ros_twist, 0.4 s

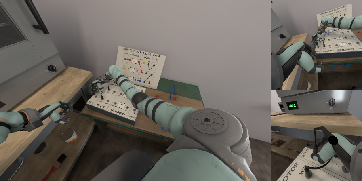R 595 -77 121, -49 57 -66, 76 66 0, 2, tips 15 30 90, 15 50 92, 5 38 52. L 430 48 225, -20 -43 -88, -91 42 0, 11, tips 14 -22 90, 14 -57 92, 6 -36 62. Base. Head -36 41. Camera 143 -49 613, 50 -44 -75, -57 -81 9

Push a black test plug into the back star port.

right_twist: {linear: {x: -0.002, y: -0.004, z: -0.004}, angular: {x: -0.01, y: 0.01, z: 0.00}}
right_gripper: {position: 0.000}
right_thumb: {thumb_x: -0.005, thumb_y: -0.013, thumb_z: 0.008}
right_index: {index_x: -0.004, index_y: 0.012, index_z: 0.010}
right_middle: {middle_x: 0.000, middle_y: 0.000, middle_z: 0.000}
left_twist: {linear: {x: 0.000, y: 0.000, z: 0.000}, angular: {x: 0.00, y: 0.00, z: 0.00}}
left_gripper: {position: 0.011}
left_thumb: {thumb_x: 0.000, thumb_y: 0.000, thumb_z: 0.000}
left_index: {index_x: 0.000, index_y: 0.000, index_z: 0.000}
left_middle: {middle_x: 0.000, middle_y: 0.000, middle_z: 0.000}
cmd_vel: {linear: {x: 0.000, y: 0.000}, angular: {z: 0.000}}
head: {pan: 0.00, tilt: 0.00}
